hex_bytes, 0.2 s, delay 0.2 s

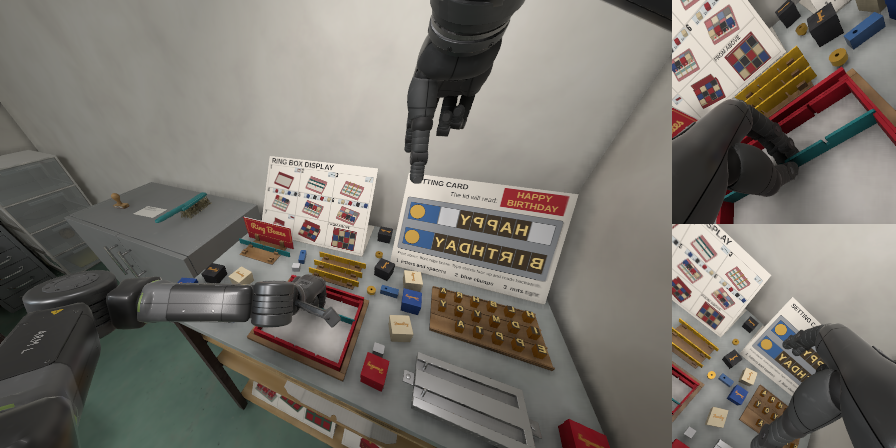R 108 104 304, 0 100 0, 25 0 97, 96, tips 15 -12 123, 24 105 124, 6 106 125, -10 40 66, -21 39 59. L -59 517 355, 3 99 11, -34 11 -93, 0, tips 15 -39 124, 24 -53 126, 7 -54 125, -10 -43 56, -22 -42 51. Base. Head 15 31. Camera 543, -1 58 82, 100 2 0

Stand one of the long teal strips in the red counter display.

800800800800800800000800800800800800800800800800800800800800800800800800800800800800F1D7FF8138017F67ED8028017D7801800800800800800800800800800800800
